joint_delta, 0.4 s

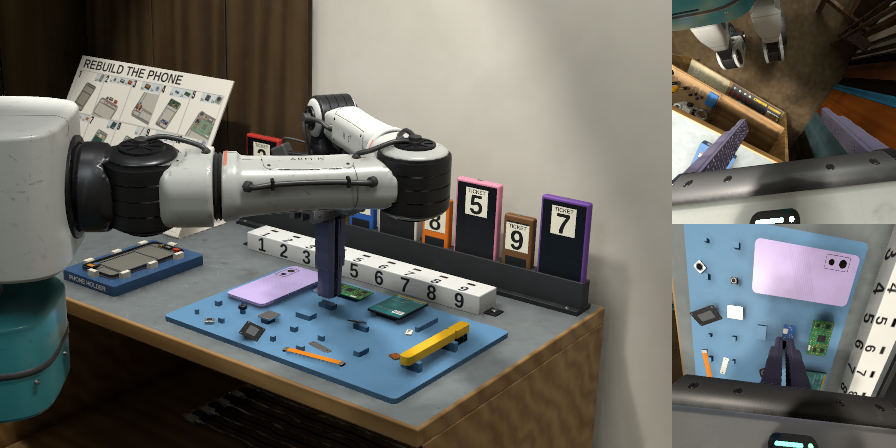R joints 96 88 -94 109 -89 92 -29, 370 -461 45, 1 0 -100, 76 -64 0, 6. L joints 116 45 -88 121 -64 97 -102, 337 159 181, 0 0 -100, 0 100 0, 128. Torso joints 266. Camera -1168 -424 639, 95 -3 -31, -3 -100 1

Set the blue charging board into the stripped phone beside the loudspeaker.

R552394474531530515636501 L501500501499501501499500 T499
